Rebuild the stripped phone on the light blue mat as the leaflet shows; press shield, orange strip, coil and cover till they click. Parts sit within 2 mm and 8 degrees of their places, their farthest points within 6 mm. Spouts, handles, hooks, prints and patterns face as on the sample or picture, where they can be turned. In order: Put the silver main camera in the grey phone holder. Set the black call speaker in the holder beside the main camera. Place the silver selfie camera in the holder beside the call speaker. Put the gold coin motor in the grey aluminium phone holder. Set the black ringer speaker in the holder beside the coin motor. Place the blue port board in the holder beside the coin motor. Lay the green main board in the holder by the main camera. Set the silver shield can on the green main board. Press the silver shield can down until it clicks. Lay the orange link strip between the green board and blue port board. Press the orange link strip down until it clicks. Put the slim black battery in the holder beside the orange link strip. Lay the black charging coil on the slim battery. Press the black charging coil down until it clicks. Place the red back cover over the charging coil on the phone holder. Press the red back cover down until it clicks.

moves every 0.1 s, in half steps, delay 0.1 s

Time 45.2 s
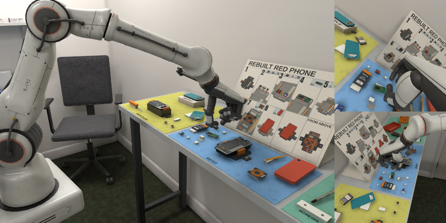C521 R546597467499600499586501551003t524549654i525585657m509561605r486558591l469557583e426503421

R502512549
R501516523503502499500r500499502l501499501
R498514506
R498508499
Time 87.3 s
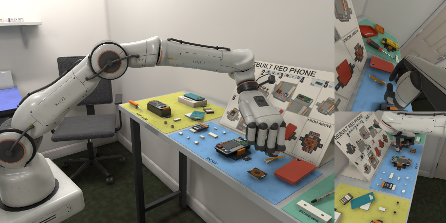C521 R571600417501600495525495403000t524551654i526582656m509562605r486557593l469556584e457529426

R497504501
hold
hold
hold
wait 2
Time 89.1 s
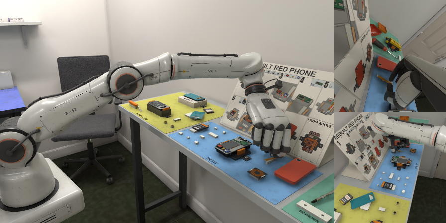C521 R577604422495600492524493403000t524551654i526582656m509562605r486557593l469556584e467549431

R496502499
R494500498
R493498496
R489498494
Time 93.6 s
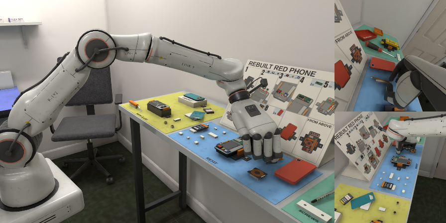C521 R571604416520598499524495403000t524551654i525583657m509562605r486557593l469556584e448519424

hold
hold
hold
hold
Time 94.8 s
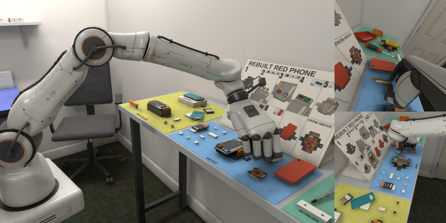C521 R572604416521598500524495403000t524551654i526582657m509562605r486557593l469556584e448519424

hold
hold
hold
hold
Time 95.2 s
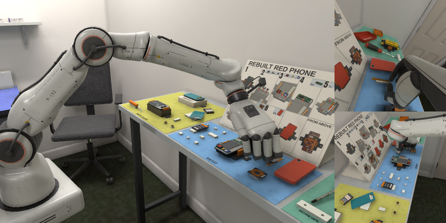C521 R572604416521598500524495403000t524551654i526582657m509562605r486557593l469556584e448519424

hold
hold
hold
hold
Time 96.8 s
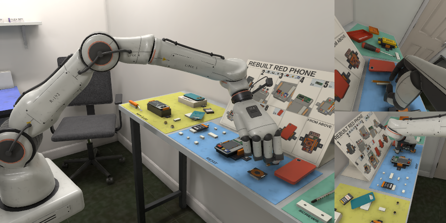C521 R573605416521598500514498401003t524549654i526585657m509562605r486557593l469556584e452523425

R498514499
R498508499
R496502499
R492500497
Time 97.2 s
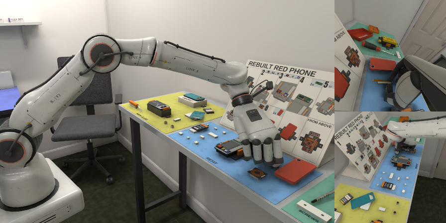C521 R573608416521598500514497401003t524549654i526584657m509562605r486557593l469556584e452524425

R489498494
R487498494
R485498495
R482498496
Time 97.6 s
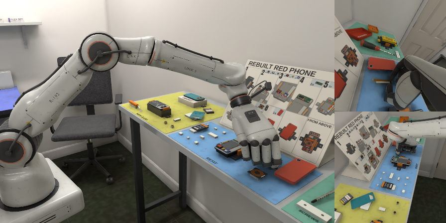C521 R571608414521598500514497401003t524549654i526584656m509562605r486557593l469556584e451522424

R482498498
R483498501i499501500
R485498501
R487498502
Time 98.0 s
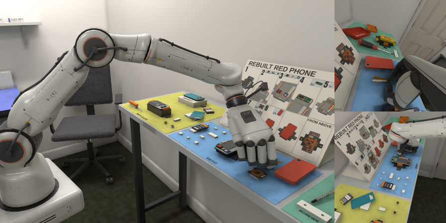C521 R568608414521598500514497401003t524549654i525584656m509562605r486557593l469556584e448519424

hold
R496498501
R496496499
hold
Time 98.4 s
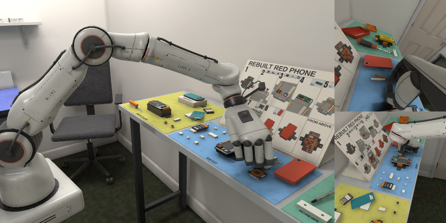C521 R567608415521598500514497401003t524549654i525585656m509562605r486557593l469556584e447519424

R499492496
R501490492499500502500t500503500i500498500
R502490488496500513500t500502500i500499500
R504494489492498523500t501504499i501497499m500500497r500501498l501500498
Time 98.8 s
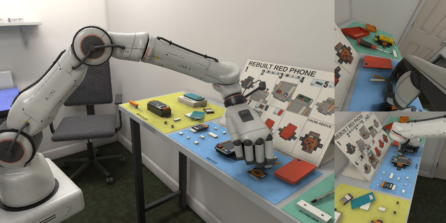C521 R567607413519598500514497401002t524550654i525584656m509562605r486557593l469556584e449520423

R503498492493498521500t500499500i500499500m499500501r500500501l501500500
R500500494496498513500t500501499i500498499m499500500r500500499l501500500
Rt500500501i500499501m500500502r500500501l500500501
R498498499t500501500i500499500
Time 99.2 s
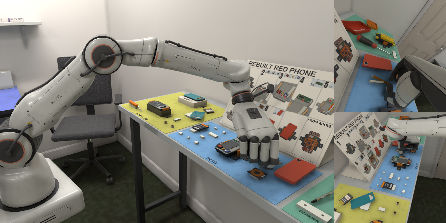C521 R567607412506600496516495401000t524551654i526583656m509562605r486557593l470556584e454525424

Rt500503499i500497499m500500497r500501498l500500498
Rt500500501i500499500m500500501r500500501l501500500
Rt500499501r500500501
hold
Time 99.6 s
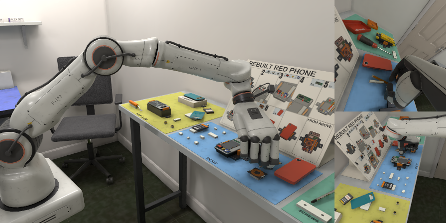C521 R567607412506600496516495401000t525553654i526581656m509561604r486557593l470556583e454525424

Rl500500501
R498500499500502500500
R499504497500504500500
R499506497500504500500
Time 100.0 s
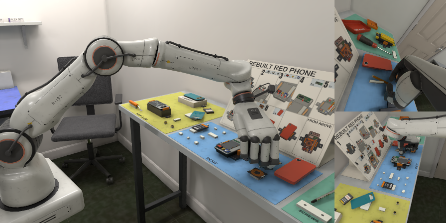C521 R567607412506600496515495401000t524551655i526582657m509561606r486557594l470555585e454526424

R498504499500504500500
hold
R498500499
hold
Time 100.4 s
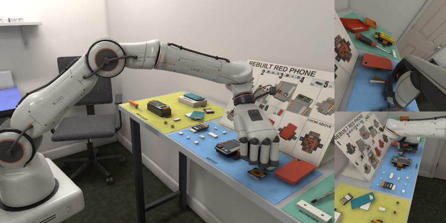C521 R567608411506600496513495401000t524551655i526582657m509561606r486557594l470556585e455527424

Rt500505500i500495500
hold
Rt500505500i501495500
Rt500500499i500499500
Rt500502498i500497498m500500498r500500498l501500499
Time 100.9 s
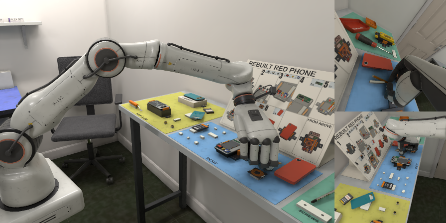C521 R567608411506600496513495401000t525555655i526578658m509561606r486557594l470556585e455527424

Ri500497498m500500495r500500496l501500496
Rt501503498r500500496
Rm500500495r500500496l501501496
Rm500500495r500500496l501501496
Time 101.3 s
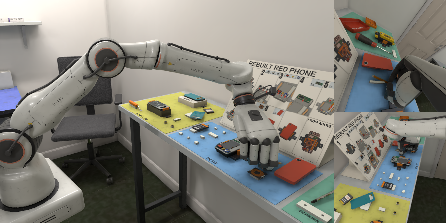C521 R567608411506600496513495401000t525554655i526578657m509562600r486557590l470556581e455527424

R496492501t500504499r500500496
R497486501m500500496r500501496l500501497
R497470501500496500500
R496450501500490500500
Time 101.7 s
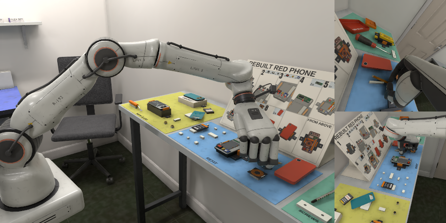C521 R567606412506600496514495401000t525555655i526578657m510562595r486558585l470557577e454526424

R475440511500484500500i501497498m500501499r499502499
R443448532499476502500
R421466547497472501500
R415484552497470501500
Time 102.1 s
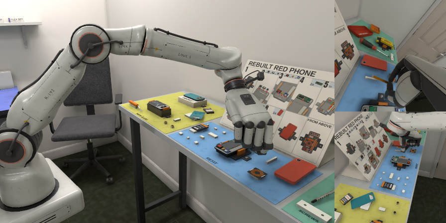C521 R557595418506600496530494405000t525555655i526578657m510563594r486559584l470557576e441513424

R429500542499476502500
R453506527501484503500
R477508513501490503500
R490510505
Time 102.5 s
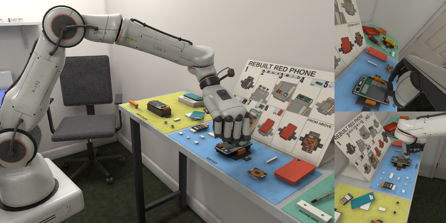C521 R546596424506600496544494410000t524555655i527578657m510563594r486559584l470557576e430506423

R497506501500498500500
R498502499
hold
hold
hold
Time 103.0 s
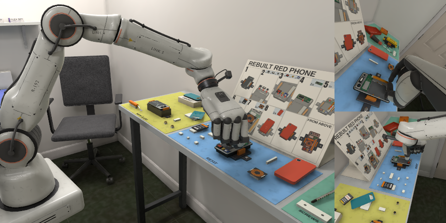C521 R546597424506600496545494411000t524555655i527578657m510563594r486559584l470557576e429506423

hold
R498506499
R498514499
R498514499
R498508499
hold
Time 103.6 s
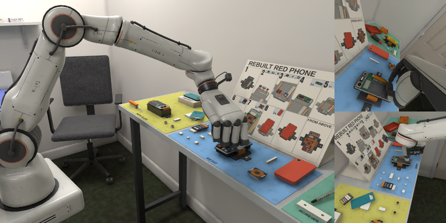C521 R546600424506600496544494411000t524555655i527578657m510563594r486559584l470557576e430506423

hold
hold
hold
hold
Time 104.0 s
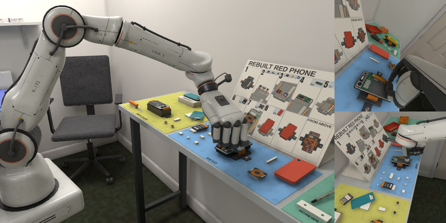C521 R546600424506600496544494411000t524555655i527578657m510563594r486559584l470557576e430506423

R498494499
R498492499
R498494499500498500500
R497498501500496500500
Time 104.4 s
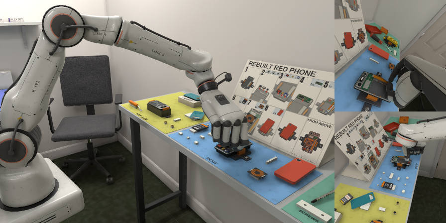C521 R546600424506600496545494411000t524555655i527578657m510563594r486559584l470557576e430506423

R497502501
R498502499
R498502499
hold
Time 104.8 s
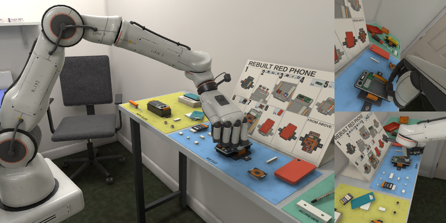C521 R546600425506600496546494411000t524555655i527578657m510563594r486559584l470557576e430506423

hold
hold
hold
Rt501502499i500499500
Rt500499500i500499500
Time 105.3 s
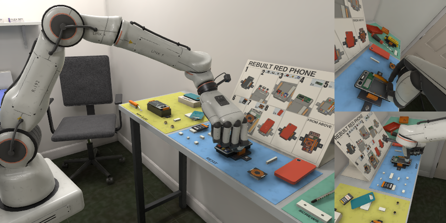C521 R546600425506600496546494411000t524555655i526578657m510563594r486559584l470557576e430506423

Ri500501500
Rt500498500i500502500
Rm500500501r500500501l500500501
Rm500498505r500500503l500499502
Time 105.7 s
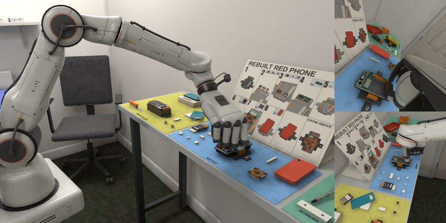C521 R546600425506600496546494411000t524553655i526580657m510563594r486559584l469557577e430506423

Rm499499508r500501505l500500504
Ri499500500m499500508r500501505l500500504
Rr500500503l500500502
Rm500500503r500500502l500500502
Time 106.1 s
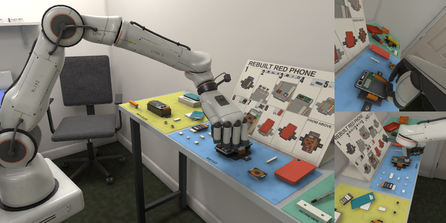C521 R546600425506600496546494411000t524553655i526580657m509562603r486560590l469557581e430506423

Rm500500502r500499502l501500502
Rm500500502l501500502
Rr500499502l501499501
Rl501499501
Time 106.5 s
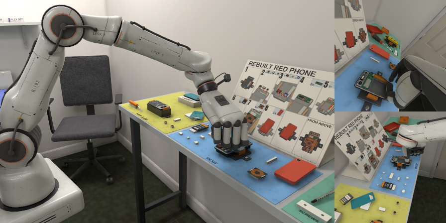C521 R546600425506600496546494411000t524553655i526581657m509561605r486559592l469557583e430506423

Rr500499501
Ri501500500m499501501r500499501l501499501
Rr500499501
hold
